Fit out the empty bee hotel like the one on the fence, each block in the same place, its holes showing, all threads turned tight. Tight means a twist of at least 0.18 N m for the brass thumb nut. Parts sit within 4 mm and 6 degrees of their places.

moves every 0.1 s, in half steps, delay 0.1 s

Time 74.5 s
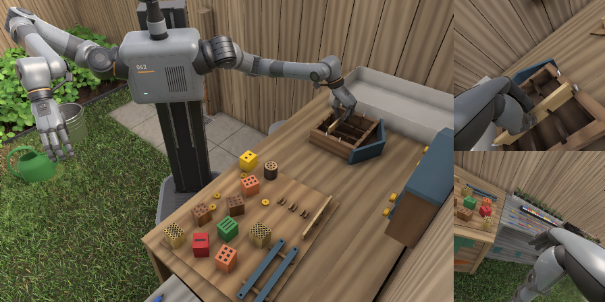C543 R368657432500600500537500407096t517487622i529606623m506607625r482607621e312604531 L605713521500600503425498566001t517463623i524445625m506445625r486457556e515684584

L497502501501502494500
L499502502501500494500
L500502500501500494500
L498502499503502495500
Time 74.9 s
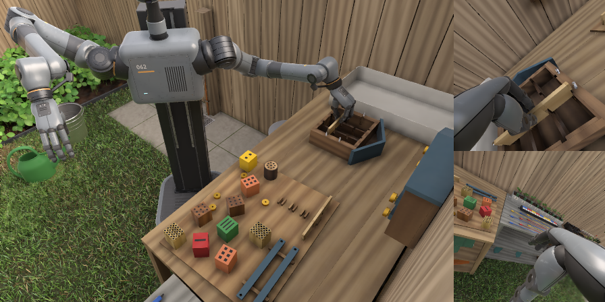C543 R368657432500600500537500407096t517487622i529606623m506607625r482607621e312604531 L605714521504600503426501567001t517463623i524445625m506445625r486457556e514685584

L497502501504502493500
L497502501501500494500
L497502501501500494500
L500504500
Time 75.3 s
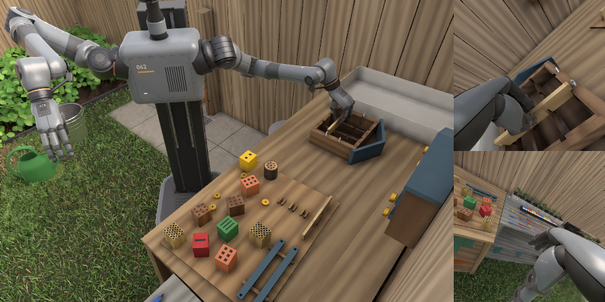C543 R368657432500600500537500407096t517487622i529606623m506607625r482607621e312604531 L605714521509599505426503568001t517463623i524445625m506445625r486457556e512685585

L500506500
L500508500
hold
L500504500
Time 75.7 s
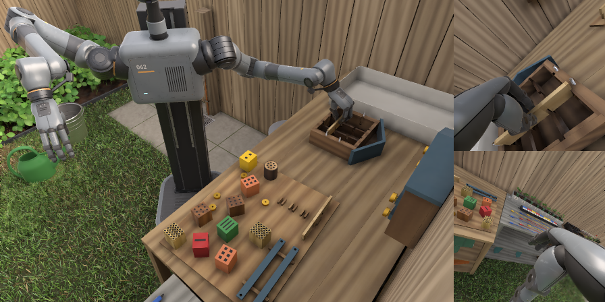C543 R368657431500600500537500407096t517487622i529606623m506607625r482607621e312604531 L605715521509599505427503568001t517463623i524445625m506445625r486457556e511686585

L501502498
hold
L504502497
hold
hold
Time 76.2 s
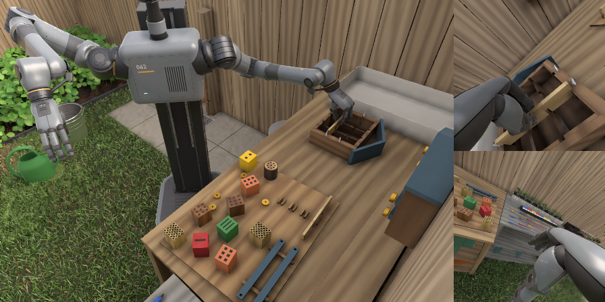C543 R368657432500600500537500407096t517487622i529606623m506607625r482607621e312604531 L605716521509599505427503568001t517463623i524445625m506445625r486457556e512686584

L501500498
hold
L500500500
L499504502
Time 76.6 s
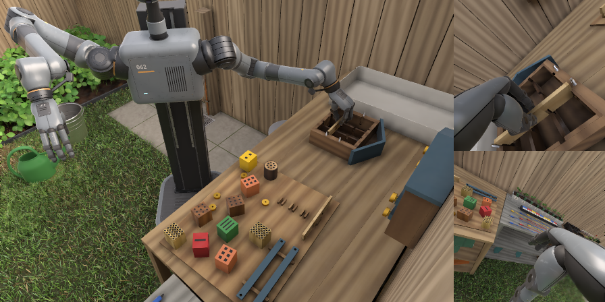C543 R368657432500600500537500407096t517487622i529606623m506607625r482607621e312604531 L605716521509599505427503568001t517463623i524445625m506445625r486457556e512686584

L495504502
L492502498
L494500499
L496502500497500501500
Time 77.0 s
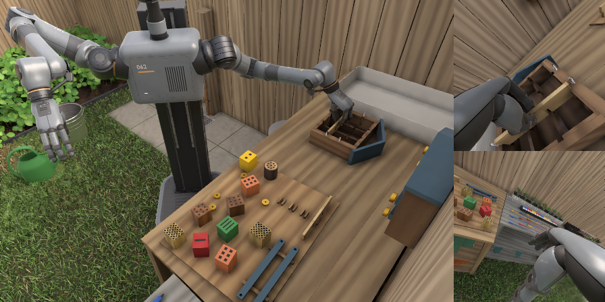C543 R368657432500600500537500407096t517487622i529606623m506607625r482607621e312604531 L605716521510599505426503568001t516462623i524445625m506444625r486457556e511686585

hold
L496502498499500502500
L497500496
L498500495
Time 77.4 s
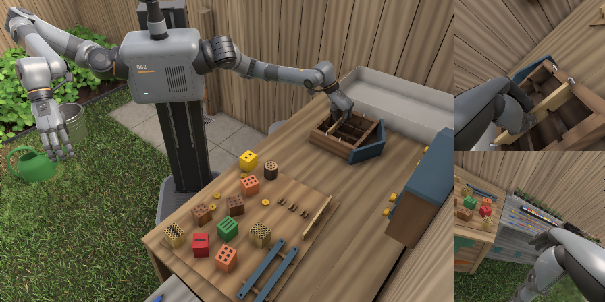C543 R368657432500600500537500407096t517487622i529606623m506607625r482607621e312604531 L605717521509599504426504568001t516462623i524445625m506444625r486457556e511686584

L500500496
L500500496
hold
L500500496499500502500
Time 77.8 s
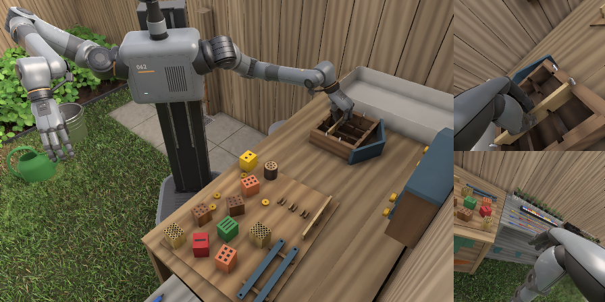C543 R368657432500600500537500407096t517487622i529606623m506607625r482607621e312604531 L605717521509600504426504568001t516463623i524445625m506445625r486457556e511686584

L499500497
L498502499497500501500
L497504501
L499508502499500502500
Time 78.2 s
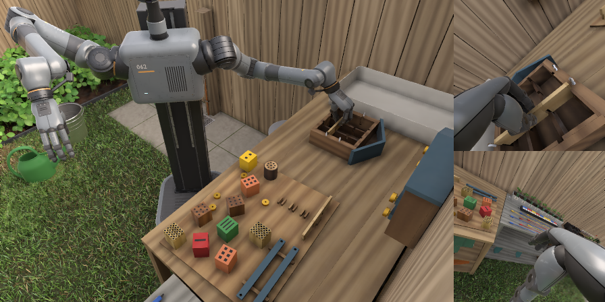C543 R368657432500600500537500407096t517487622i529606623m506607625r482607621e312604531 L605717521508600503426504568001t516463623i524445625m506445625r486457556e511686584

L500510500
L498510499
L498510499
L498510499
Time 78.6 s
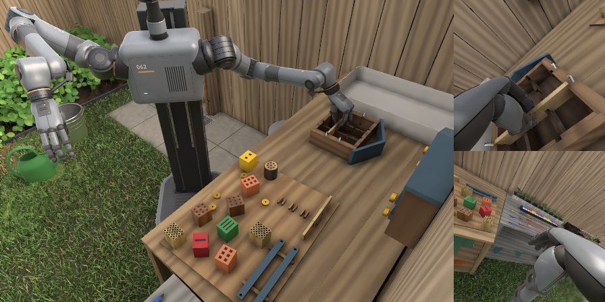C543 R368657432500600500537500407096t517487622i529606623m506607625r482607621e312604531 L605720521507600503426503568001t516463623i524445625m506445625r486457556e511687584

L500508500
L501508503
L497506501t507466483m500517490
L496504498
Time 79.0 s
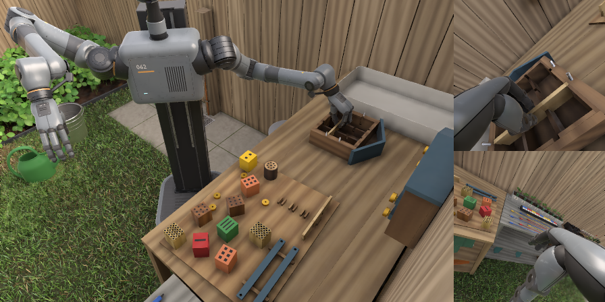C543 R368657431500600500537500407096t517487622i529606623m506607625r482607621e312604531 L605721521508600503426504568001t516462623i524445625m506444625r486457556e510687584

L497506496
L498506495
L502506496
L503506499
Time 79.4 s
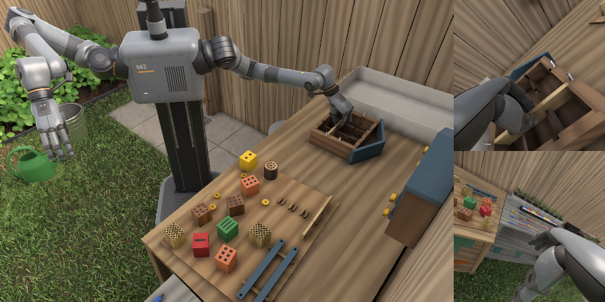C543 R368657432500600500537500407096t517487622i529606623m506607625r482607621e312604531 L605721521508600503426504568001t516463623i524445625m506445625r486457556e511687584

L502508501
L500510500
L500512500
L498508499
